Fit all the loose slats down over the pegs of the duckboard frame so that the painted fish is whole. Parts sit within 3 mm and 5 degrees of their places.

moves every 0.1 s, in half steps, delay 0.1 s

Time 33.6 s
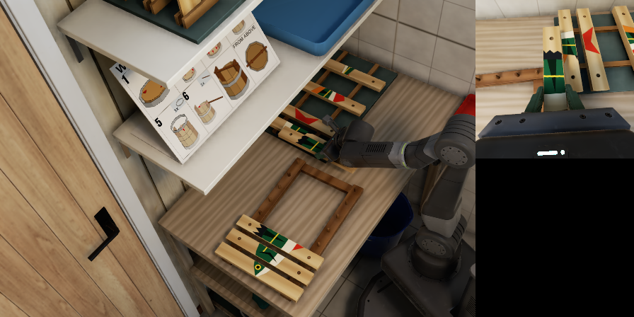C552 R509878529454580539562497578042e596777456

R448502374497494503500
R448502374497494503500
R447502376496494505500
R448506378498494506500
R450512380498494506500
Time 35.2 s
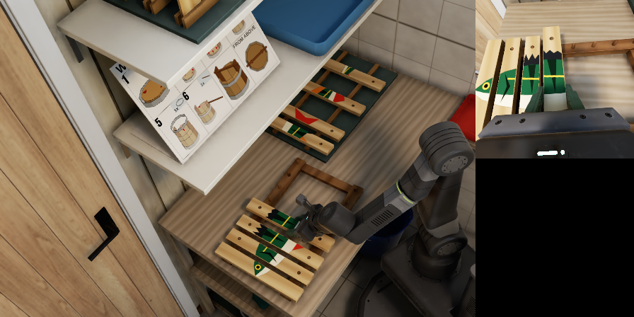C552 R484885471447577537557500582042e585777454

R497512503500502500500
R499520502
R502524501
R504526501
R504526499
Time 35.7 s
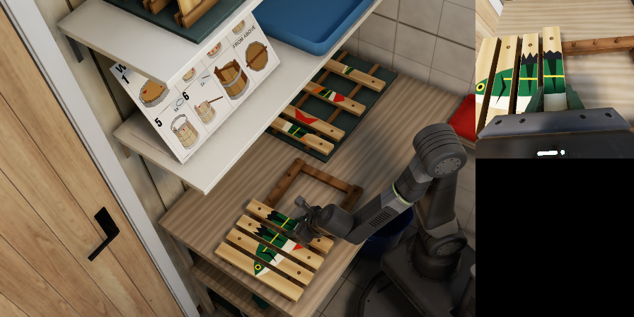C552 R483889471448577537558500581042e579778453

R502518499502500501500
hold
hold
R504504499500500500510
R504504499500500500508
hold
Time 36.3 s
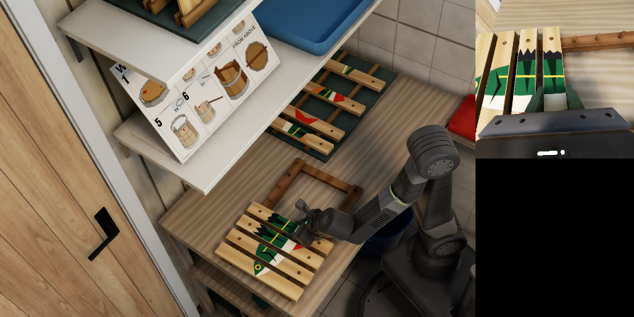C552 R483892471448576538559500581042e577778453

hold
hold
R502500501
hold
R502500499
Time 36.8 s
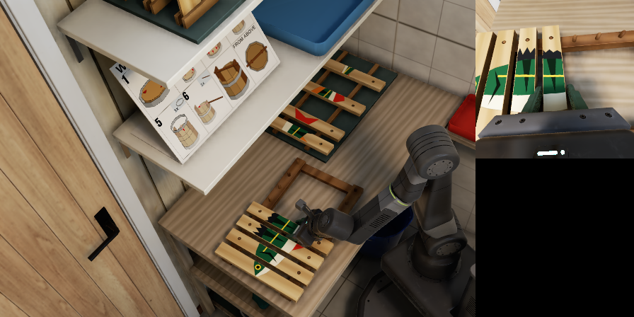C552 R483892472448577538559500581050e577778453

hold
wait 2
R502490499
R502478499
R504464501
R505456505
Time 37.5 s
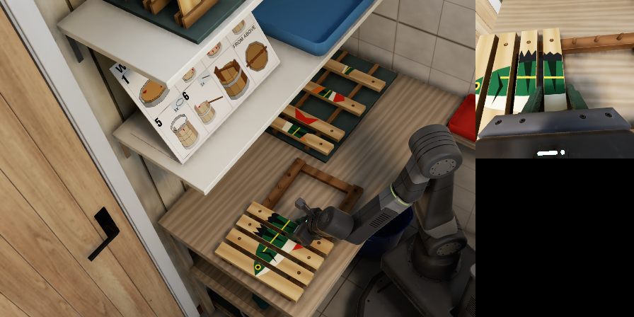C552 R483889471448577538558500581050e581778453

R505454520499500498500
R507458541496502493507
R512472570495506486500
R516488594497510481500
R519498613496512476500
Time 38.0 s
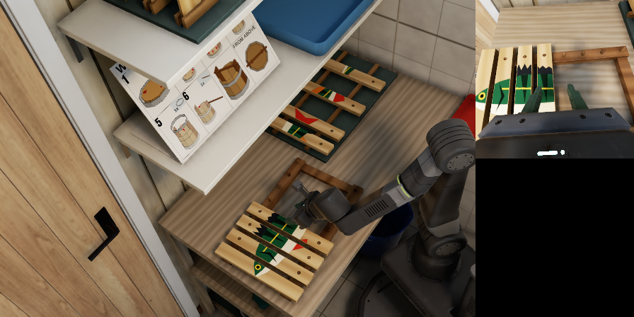C552 R485879483455581536561498580053e588777455

R522502624493512473500
R523504629490512470500
R523504629485510471500
R523506629482506474500
R522506631480504476500
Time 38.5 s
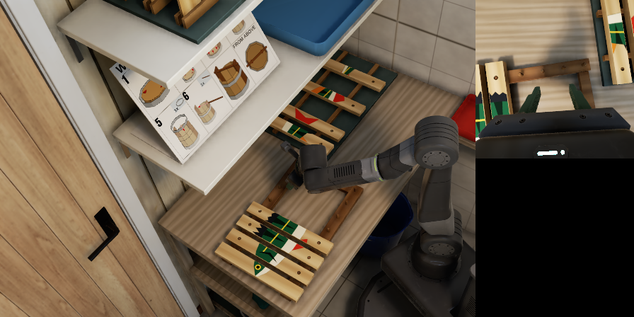C552 R490879517480593529566491575057e575779463

R521506628479502480500
R519506628479500484500
R520508624483498487500
R520512615484498489500
R517514596486498492500
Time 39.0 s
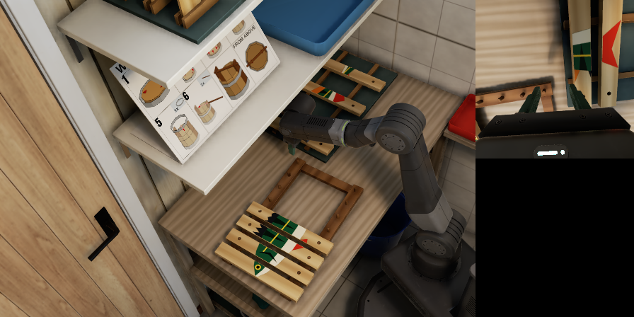C552 R495880551495599510565496576057e559787484

R515516575488498492500
R511512544491500495500
R506506522495500496500
R502502507
R502502501498500499500
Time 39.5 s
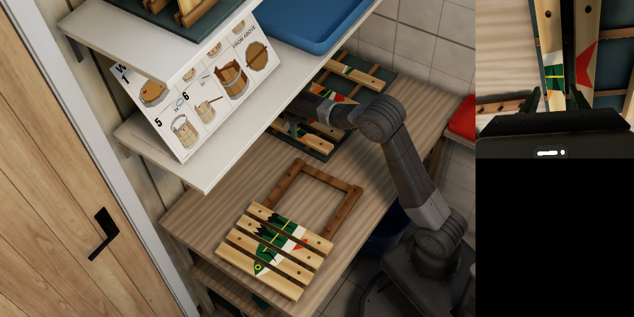C552 R497883566500600500564500577057e554793494

hold
hold
R504518499
R506534500502500501500
R504542499
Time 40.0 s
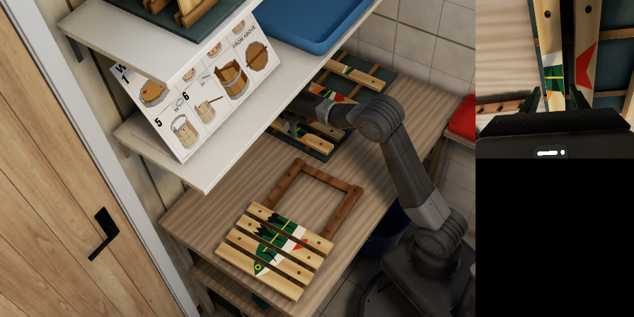C552 R497886566500600500564500577057e553794495

R504538499
R502530499
R502518499
R502508499
hold
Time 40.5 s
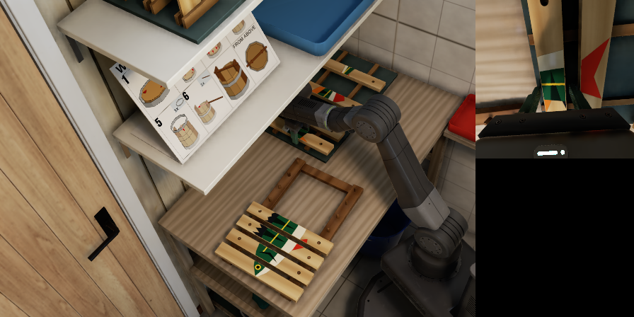C552 R497893566500600500564500577057e551795497

hold
R502500499500500500472
hold
hold
hold
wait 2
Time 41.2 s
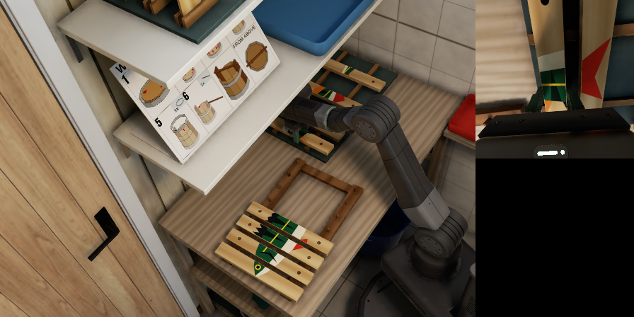C552 R497894566500600500564500577042e551795497

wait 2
R504492499
R504480499
R502464499
R503456497500498500500
R501452490500490500500
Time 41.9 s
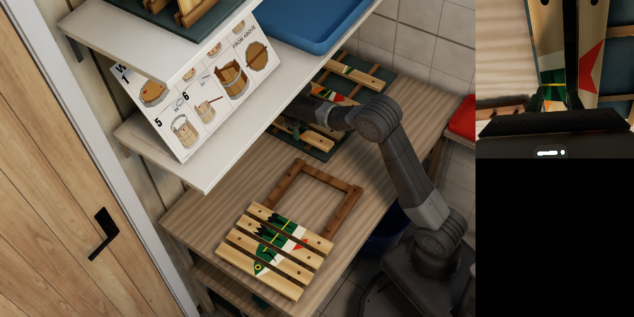C552 R497887565500600500563500577042e553794495

R499456479500478500500
R498472462500462500500
R495486449498448499500
R494494440498436499500
R492498438498428499500
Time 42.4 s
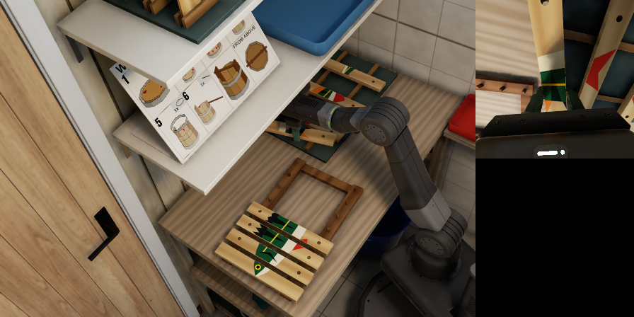C552 R495880555501600500528500596042e556790488

R493500436498424499500
R493500434498422499500
R493500434498420499500
R493500434498418501500
R493500436499418502500
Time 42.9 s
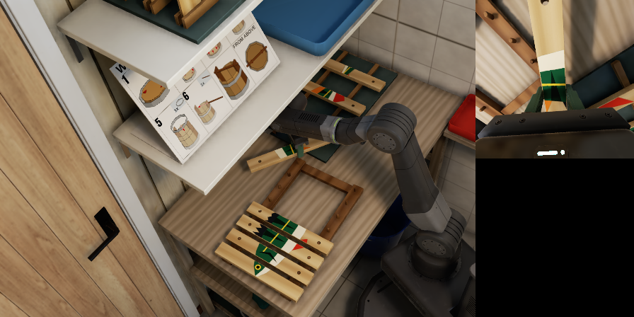C552 R493880537502600499454502589042e559786478

R493500436499418502500
R491500433499418502500
R491500433499418502500
R493500434499418502500
R493500434499418502500
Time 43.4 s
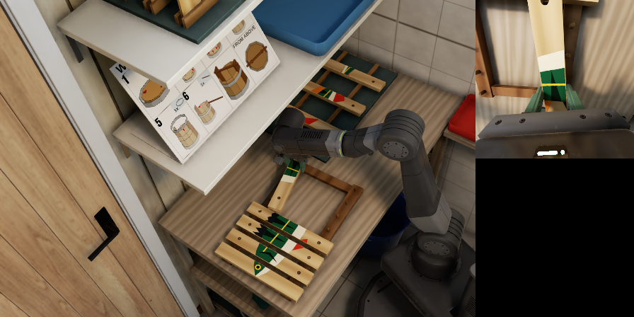C552 R489880519501600500405501530042e563783470

R493500434499418502500
R491500435499420502500
R491502435500422500500
R493504436500424500500
R494512438500428500500
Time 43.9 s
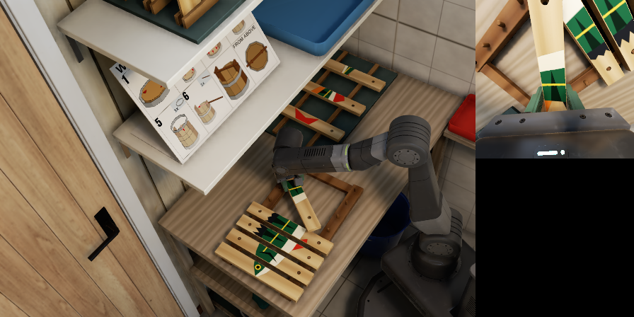C552 R486881501500600501410501456042e566781464

R494518440500436500500
R495524449498446499500
R498524460498458499500
R500520477498474499500
R501514488498486499500
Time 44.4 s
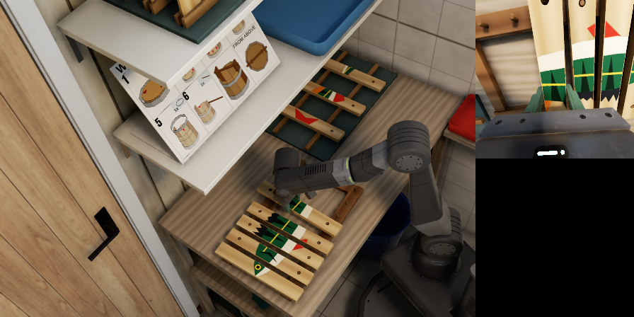C552 R485886489500600501439501421042e564782460

hold
R503502497
hold
hold
R502502501
R501506502
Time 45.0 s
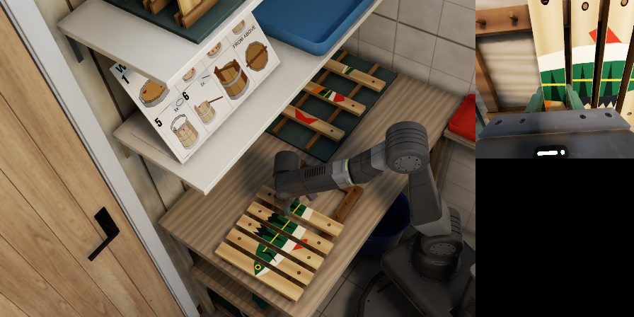C552 R484887489500600500441500419042e564782460

R502516501
R502524499
R502526499
R504524501
R504516499
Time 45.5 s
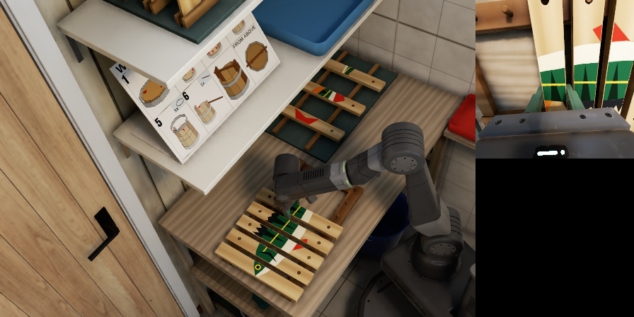C552 R484893489500600500441500420042e560783461

hold
hold
R504504499502500501510
R504504499502500501508
hold
R504504499500500500500
